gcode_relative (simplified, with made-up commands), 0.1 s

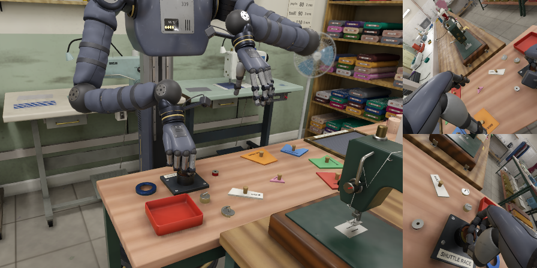R 522 -139 32, -1 0 -100, 100 -8 -1, 0, tips 18 37 106, 19 53 107, 6 44 65, -10 41 58, -22 40 53. L 466 76 212, 0 0 -100, -100 0 0, 96, tips 15 12 123, 21 -106 124, 4 -106 125, -13 -107 122, -28 -104 102. Camera 1187 -439 434, -83 43 -36, 44 90 4

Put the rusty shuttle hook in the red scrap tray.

T1 G91 G1 X0.0 Y0.0 Z3.3
